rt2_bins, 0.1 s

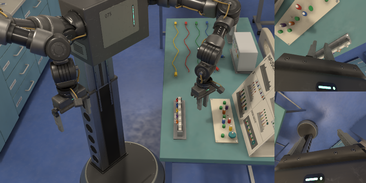R 334 -424 342, 0 0 -100, 0 -100 0, 110. L 477 156 109, 0 0 -100, -17 -98 0, 25. Camera 1141 -854 1138, -58 53 -62, 71 70 -6

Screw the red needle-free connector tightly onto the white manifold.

0 128 128 128 128 128 128 0 142 140 127 128 129 158 197
